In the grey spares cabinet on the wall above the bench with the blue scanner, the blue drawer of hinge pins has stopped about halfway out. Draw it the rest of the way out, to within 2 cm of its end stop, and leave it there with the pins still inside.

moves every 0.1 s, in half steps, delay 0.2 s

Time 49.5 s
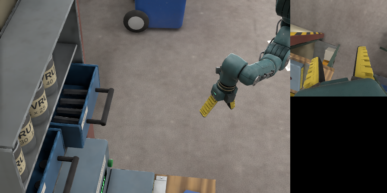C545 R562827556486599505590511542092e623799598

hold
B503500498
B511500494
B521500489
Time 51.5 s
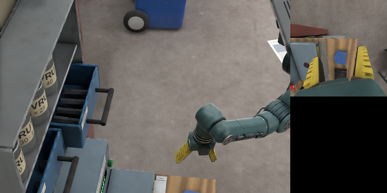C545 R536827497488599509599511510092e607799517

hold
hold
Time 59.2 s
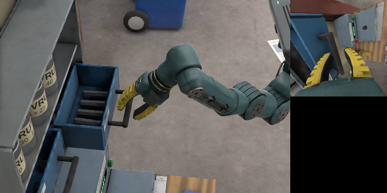C545 R483738473440580508579560489036e566745486

R508486500
R518472498
R532458495500500502500
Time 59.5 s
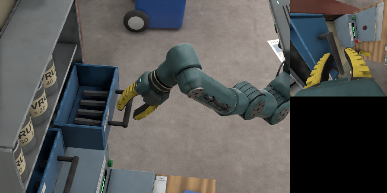C545 R483737473440580508579560489036e566744486

R544454494501500504500
R556462492502500510500
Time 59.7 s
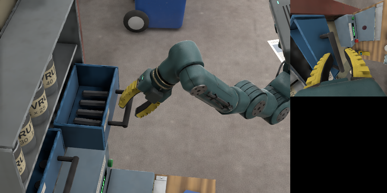C545 R487732472440580508579561489036e568742485

R559474491503500512500
R552482493503502512500
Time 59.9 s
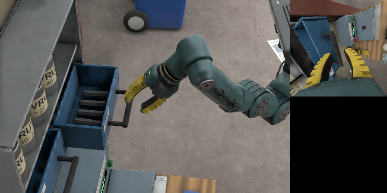C545 R491728472438578508577562489036e571742484

R536488494502502508500
R518496496501500504500
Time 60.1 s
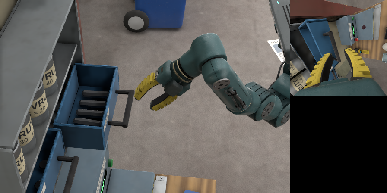C545 R498726471434575508574566490036e574744482

hold
R500500500
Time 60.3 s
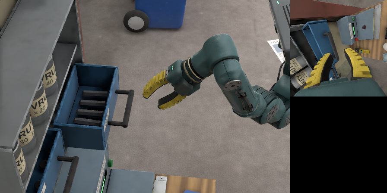C545 R501725470432573509572568490036e576746482

R500500500
hold
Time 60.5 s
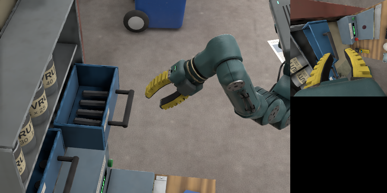C545 R501725470432573509572569490036e576746482

hold
hold
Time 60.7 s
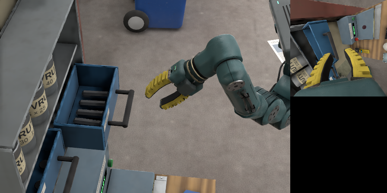C545 R501725470432573509572569490036e576746482

hold
hold
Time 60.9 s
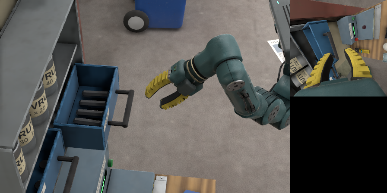C545 R501725470432573509572569490036e576746482

hold
hold
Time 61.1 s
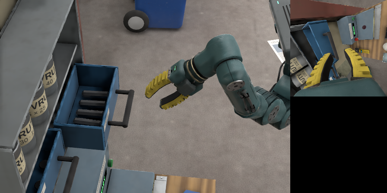C545 R501725470432573509572569490036e576746482

done
